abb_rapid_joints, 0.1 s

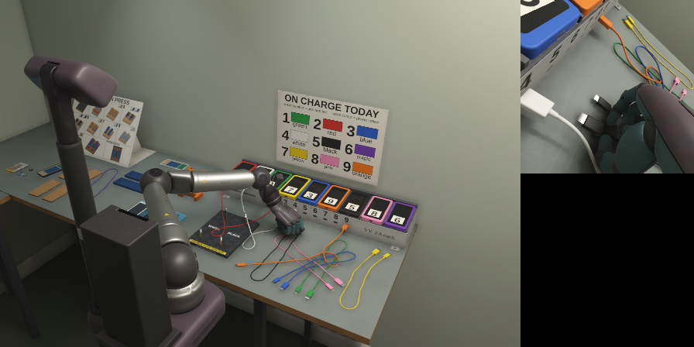R joints -49 81 -84 93 52 59 56, 561 -91 817, 1 0 -100, 1 -100 0, 5, tips 18 33 106, 18 62 107, 6 43 74, -10 40 66, -21 39 59. Torso joints 595. Base. Camera -618 -636 1802, 76 43 -49, 49 -87 0
MoveAbsJ [-48.6,81.1,-83.9,92.9,51.6,59.4,56.0], vmax, fine, tool0;
g_MoveTo 5.0;
Set_thumb [17.6,32.6,106.5];
Set_index [18.0,61.8,107.4];
Set_middle [6.3,43.4,74.0];
Set_ring [-9.7,40.2,65.6];
Set_little [-21.3,39.2,59.4];
Set_torso [594.8];
Set_base [0.0,0.0,0.0];

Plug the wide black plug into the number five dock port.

MoveAbsJ [-48.5,81.1,-83.7,92.8,51.7,59.5,55.9], vmax, fine, tool0;
g_MoveTo 0.0;
Set_thumb [17.6,36.4,106.5];
Set_index [18.0,57.9,108.4];
Set_middle [6.2,43.4,74.0];
Set_little [-21.3,38.6,59.3];
Set_base [0.0,0.1,0.0];
